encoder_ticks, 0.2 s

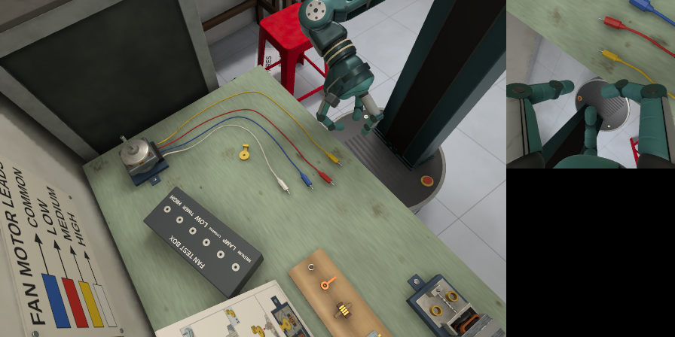R joints 13 2 69 62 -97 63, 352 98 57, 0 44 -90, 9 -89 -44, 42, tips 0 -36 143, 23 13 137, -23 13 137. Torso joints 835. Base. Camera 688 364 623, -14 -45 -88, -88 47 -10
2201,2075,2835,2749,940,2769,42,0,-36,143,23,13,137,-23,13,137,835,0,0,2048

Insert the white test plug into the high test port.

2187,2093,2801,2768,947,2789,28,0,-28,136,18,10,137,-18,10,137,835,0,0,2048
